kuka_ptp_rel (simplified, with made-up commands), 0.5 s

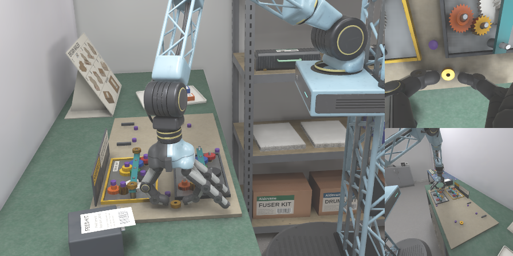R joints -19 54 37 98 -41 45 -104, 542 492 25, -4 0 -100, -100 0 4, 32, tips 0 -28 158, 30 124 157, 0 27 160, -30 124 157. Torso joints 522. Base. Camera 407 1512 639, 8 -92 -37, -100 -7 -3

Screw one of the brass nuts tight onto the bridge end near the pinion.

GRIP(18.8)
SET_thumb({thumb_x 0.0, thumb_y 6.9, thumb_z -0.1})
SET_middle({middle_x 0.0, middle_y -6.8, middle_z 0.1})
